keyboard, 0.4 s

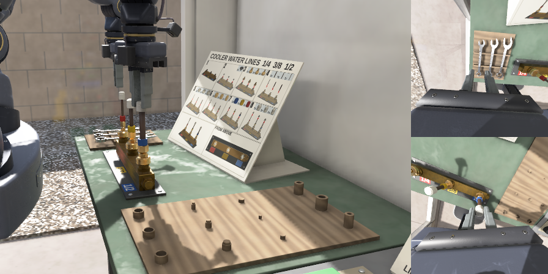R -131 160 888, 0 100 -1, 73 0 -68, 21. L -263 182 1326, 0 100 0, 34 0 -94, 24. Base. Camera 1131, 0 26 97, 100 -1 0

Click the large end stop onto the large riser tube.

R> f16 x6
